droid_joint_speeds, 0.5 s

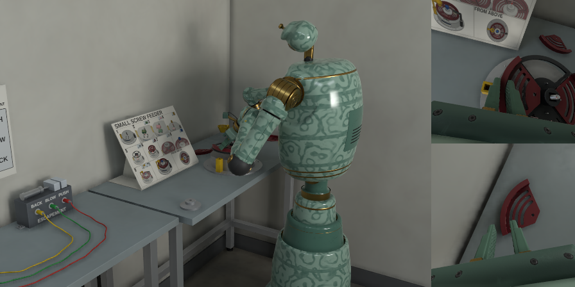R joints 71 40 -69 43 102 -124 8, 502 -500 58, -36 -26 -89, -59 81 0, 26. L joints 28 24 -55 134 45 -131 -74, 411 106 120, 65 1 -76, 1 -100 0, 12. Torso joints 338. Base. Camera -705 1923 784, 51 -81 -29, -84 -54 0

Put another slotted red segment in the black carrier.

[0.00, 0.00, 0.00, 0.00, 0.00, 0.00, 0.00, 0.76, 0.00, 0.03, -0.05, -0.04, -0.07, 0.10, -0.01, 1.00, 0.000, 0.000, 0.000, 0.000]
